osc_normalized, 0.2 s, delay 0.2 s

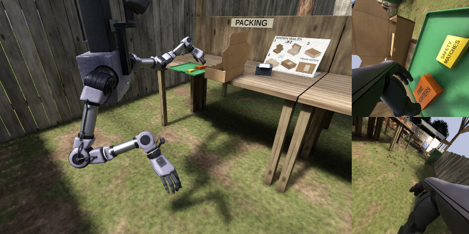R 361 -410 649, 7 0 -100, 74 -67 5, 96, tips 15 -12 123, 26 105 124, 5 106 125, -16 106 122, -40 102 103. L 558 757 920, 38 53 -76, -71 69 14, 55, tips 15 -12 124, 24 -81 125, 5 -82 126, -11 -40 66, -27 -38 59. Base. Camera 447 -1046 1332, -6 88 -48, 100 6 -3

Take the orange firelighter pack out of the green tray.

[0.000, 0.000, 0.000, 0.000, 0.000, 0.000, -1.00, 0.000, 0.000, 0.000, 0.000, 0.000, 0.000, 0.000, 0.000, 0.000, 0.000, 0.000, 0.000, 0.000, 0.000, 0.000, 0.009, 0.008, -0.052, 0.000, 0.000, 0.000, -0.45, 0.000, 0.044, 0.000, 0.007, -0.047, 0.000, 0.000, -0.045, 0.000, 0.000, 0.000, 0.000, 0.000, 0.000, 0.000, 0.000, 0.000, 0.000]
